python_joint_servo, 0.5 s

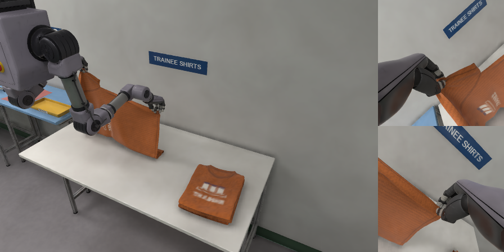R joints 4 -1 98 -1 -54 0, 536 -269 1137, 17 0 -99, 99 -1 17, 0, tips 16 44 122, 22 59 125, 5 59 125, -11 54 121, -30 55 109. L joints 6 2 123 13 -76 -10, 522 241 1286, 28 -6 -96, -93 23 -28, 0, tips 17 -48 120, 21 -59 126, 5 -58 125, -11 -52 121, -30 -54 109. Torso joints 800. Base. Camera -598 -1054 1900, 76 38 -53, 46 -89 2
right.servo_j([0.061, -0.010, 1.705, -0.019, -0.951, 0.009])
right.gripper.move(0.000)
right.move_thumb(0.016, 0.044, 0.122)
right.move_index(0.022, 0.059, 0.125)
right.move_middle(0.005, 0.059, 0.125)
right.move_ring(-0.011, 0.054, 0.121)
right.move_little(-0.030, 0.055, 0.109)
left.servo_j([0.102, 0.035, 2.140, 0.221, -1.323, -0.176])
left.gripper.move(0.000)
left.move_thumb(0.017, -0.048, 0.120)
left.move_index(0.021, -0.059, 0.126)
left.move_middle(0.005, -0.058, 0.125)
left.move_ring(-0.011, -0.052, 0.121)
left.move_little(-0.030, -0.054, 0.109)
torso.move(0.800)
base.move(0.000, 0.000, 0.000)

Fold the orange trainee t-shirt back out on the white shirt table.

right.servo_j([0.148, -0.005, 1.788, -0.010, -1.027, 0.010])
right.move_thumb(0.019, 0.066, 0.111)
right.move_index(0.021, 0.043, 0.119)
right.move_middle(0.005, 0.051, 0.122)
right.move_ring(-0.011, 0.053, 0.121)
left.servo_j([0.269, 0.044, 2.132, 0.222, -1.359, -0.126])
left.move_thumb(0.019, -0.066, 0.111)
left.move_index(0.021, -0.041, 0.119)
left.move_middle(0.005, -0.051, 0.121)
